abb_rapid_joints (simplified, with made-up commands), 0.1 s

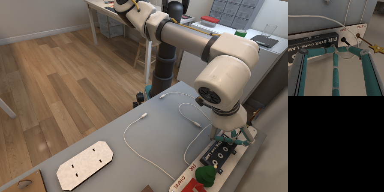R joints 50 15 -53 61 72 -69 -59, 684 7 60, 6 54 -84, 3 84 55, 6, tips 0 -10 197, 8 5 199, -8 4 199. Torso joints 480. Base. Camera 853 -349 473, -70 17 -70, 19 98 5
MoveAbsJ [50.2,14.9,-53.0,61.3,71.9,-69.1,-58.8], v10, fine, tool0;
g_MoveTo 6.1;
Set_thumb [0.0,-9.5,196.8];
Set_index [8.0,5.5,198.9];
Set_middle [-8.4,3.7,198.7];
Set_torso [480.5];
Set_base [0.0,0.0,0.0];

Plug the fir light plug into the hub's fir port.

MoveAbsJ [50.1,14.5,-53.1,60.2,71.9,-68.7,-59.6], v50, fine, tool0;
g_MoveTo 20.5;
Set_thumb [0.0,6.8,190.3];
Set_index [-18.8,-11.0,185.0];
Set_middle [18.0,-10.0,185.7];
Set_base [0.1,0.0,0.0];
